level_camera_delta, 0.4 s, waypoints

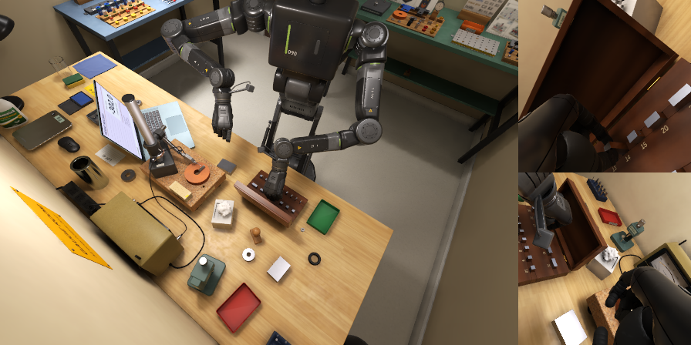R -91 752 652, 0 100 0, 3 0 -100, 15, tips 17 26 107, 17 68 108, 7 44 74, -10 40 66, -22 39 60. L 105 894 449, 29 94 -18, 57 -2 82, 0, tips 16 -36 124, 16 -55 126, 7 -45 63, -10 -43 56, -22 -42 51. Base. Camera 1712, 4 84 54, 100 -4 0

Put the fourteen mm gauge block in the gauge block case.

R500500500500500500501t500500500i500499500m500500500r500500499l500500500 L500501501496500499500t502489497i502511496m500500500r500501500l501500500 B500500500
